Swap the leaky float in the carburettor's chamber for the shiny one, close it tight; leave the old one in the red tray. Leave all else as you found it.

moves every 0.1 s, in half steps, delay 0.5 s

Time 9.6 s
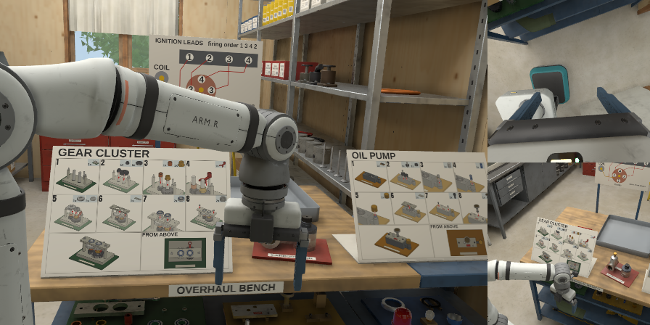C512 R509583408500600501600500496110e439513346

hold
R500498500
R500490500e500490500
R500480500e500480500
R500472500e500470500
R500464500e500464500
R500454500e500458500
R500446500e500456500
R500450500e500456500
R500452500e500456500
R500456500e500456500
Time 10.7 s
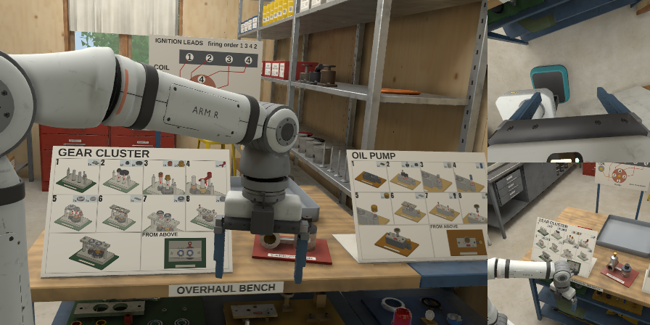C512 R509578408500600501600500496110e439508346

R500456500e500456500
R500456500e500456500
R500454500e500456500
R500458500e500456500
R500456500e500456500
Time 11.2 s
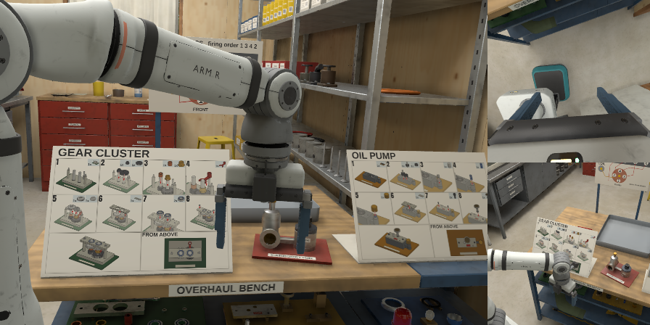C512 R509565408500600501600500496110e439496346

R500458500e500456500
R500456500e500456500
R500458500e500456500
R500456500e500456500
R500456500e500456500
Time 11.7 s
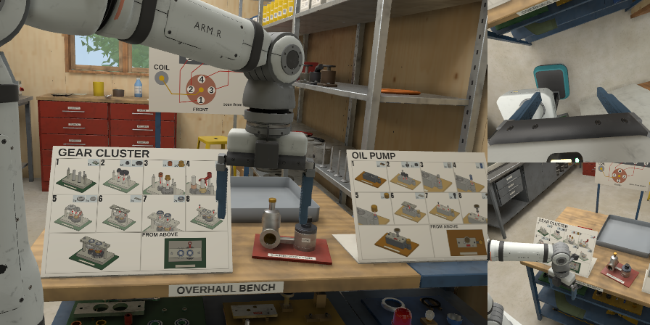C512 R509554408500600501600500496110e439485346

R500454500e500456500
R500456500e500456500
R500456500e500456500
R500456500e500456500
R500456500e500456500
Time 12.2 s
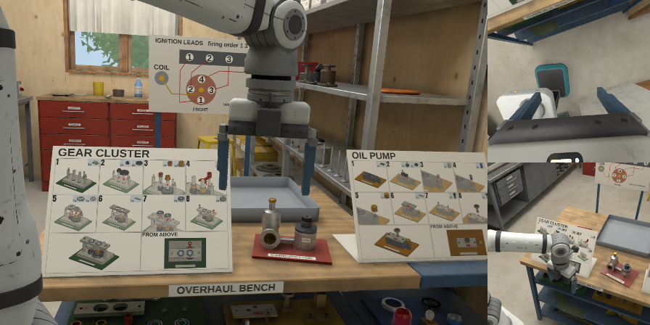C512 R509543408500600501600500496110e439474346

R500458500e500456500
R500456500e500456500
R500458500e500456500
R500460500e500456500
R500468500e502456502
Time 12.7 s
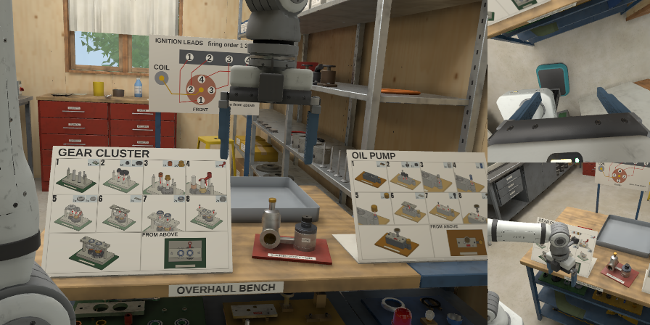C512 R509531408500600501600500496110e439462346

R500476500e502466502
R500486500e500482500
hold
hold
hold
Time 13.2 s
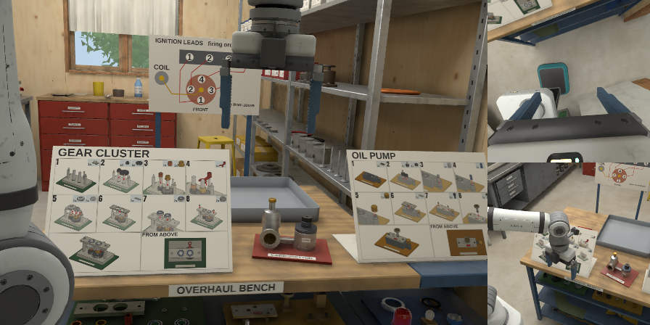C512 R509520408500600501600500496110e439451346

hold
B501500501
B507500503
B515500508
B524500514
B532501521
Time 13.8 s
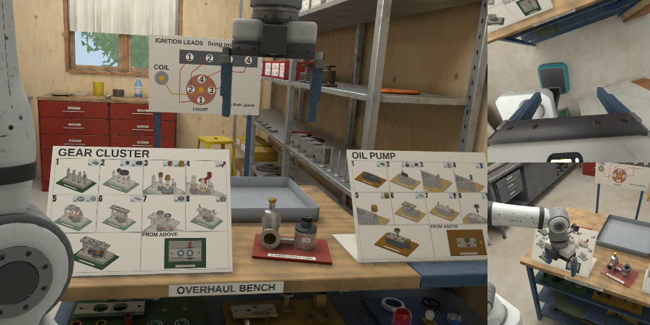C512 R509518408500600501600500496110e439448346

B539501527
B545501530
R500500502 B550501534
B553502537
B553502539
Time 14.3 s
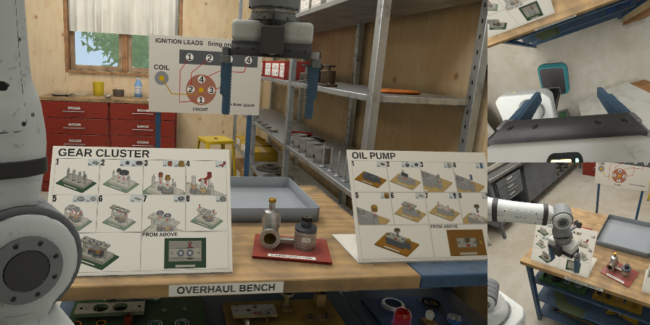C512 R508518418500600501600500498110e439448355

B551502540
B548503538
B544504534
B537504529
B529504521
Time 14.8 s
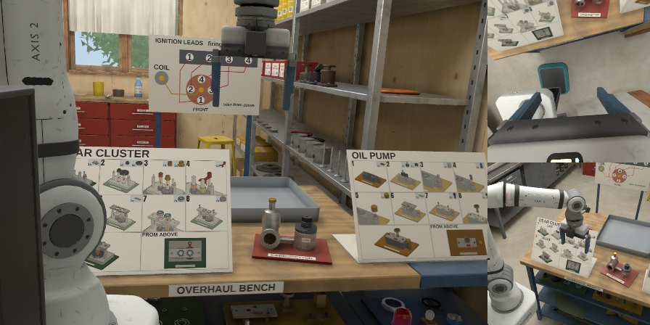C512 R501518449500600501600500505110e438448381

B521505512
R500498496 B512505503
hold
hold
hold
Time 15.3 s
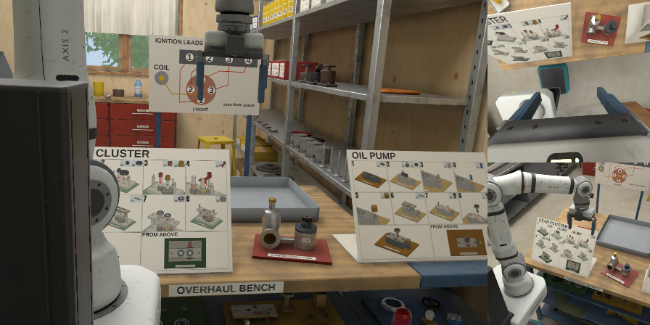C512 R492518475500600500599500515110e435448401

hold
R513514513500510500460 B500500500
R530530522500520500460
R544544533500530500460
R549550540500536500460
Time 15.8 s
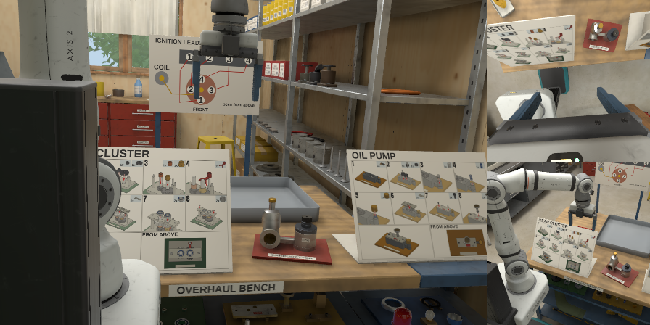C512 R491518478500600501599500517110e435448404

R551552540500538500460
R553552540500536500460
R553554540500536498464
R551552542500538498500
R551552542500538498500
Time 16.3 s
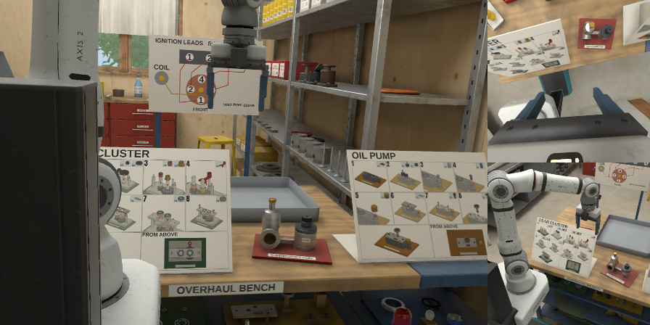C512 R498526485500600500600500497086e442449413

R553554542500536500500
R553554540500536500500
R551552540502538498500
R551552540502538498500
R551552540500536500500
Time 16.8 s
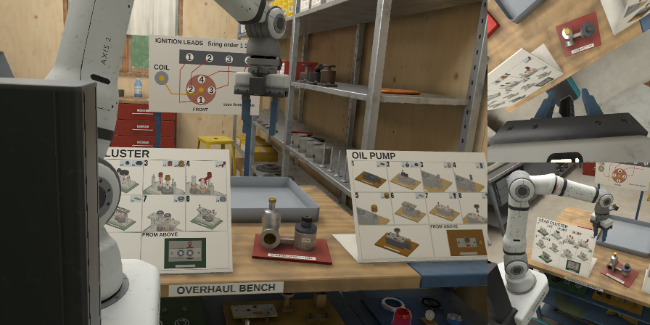C512 R512540496500600500593500464041e455452428

R553554540500536500500
R553554542500538498500
R551554540500538498500
R551554540500536500500
R549556538502536500500
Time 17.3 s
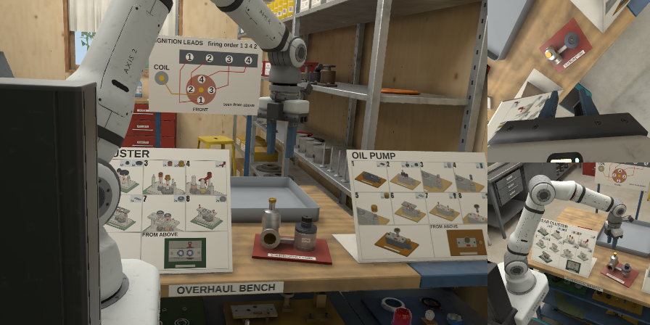C512 R525554506500600500576500435041e468460442

R546554535502536498500
R534546527500528498500
R521536518500520500500
R509520509
R504508502502504498500
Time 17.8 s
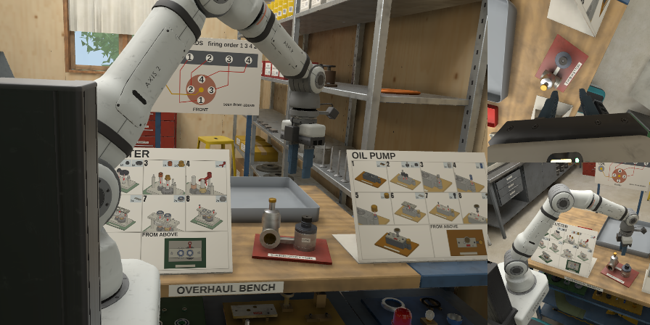C512 R539568517499600500551500414041e481472454

R500500500
R498500500500500500500
hold
R500500500
hold
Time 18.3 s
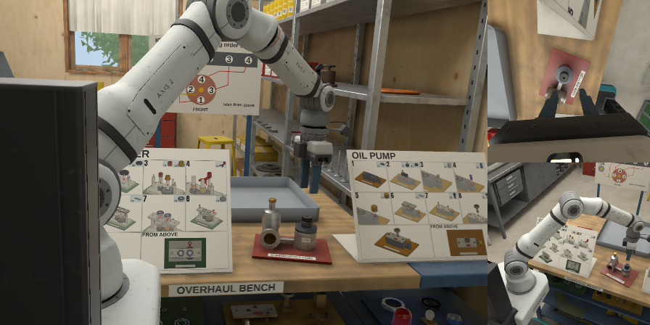C512 R544576521500600500536500407041e486478459

hold
R503516510500500500496
R507532521
R507548521
R505552514
R502552504
R500550502
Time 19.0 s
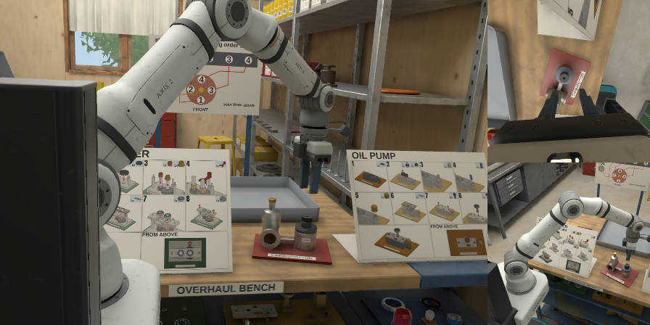C512 R544576521500600500536500407041e487479460

R500546500
R500540500
R500528498
R500516500
R500506500
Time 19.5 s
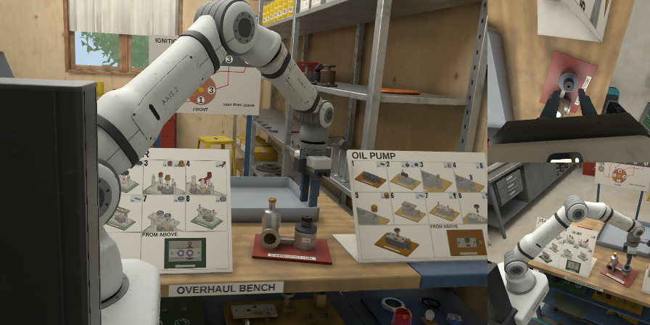C512 R545589525500600500536500407037e490486465

R500502500
R500500500500500500480
hold
hold
hold
